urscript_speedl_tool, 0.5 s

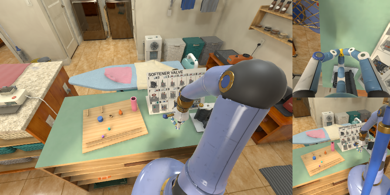R 180 644 402, -1 100 0, 22 0 97, 9, tips 0 -12 146, 12 7 146, -10 6 146. Base. Camera 750, 0 72 69, 100 0 0

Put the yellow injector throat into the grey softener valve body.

speedl(in_tool([-0.250, 0.106, -0.027, 0.00, 0.00, -0.17]), a=5)
rq_move(255)
set_thumb([0.000, 0.000, 0.000])
set_index([0.000, 0.000, 0.000])
set_middle([0.000, 0.000, 0.000])
set_base([0.000, 0.000, 0.000])
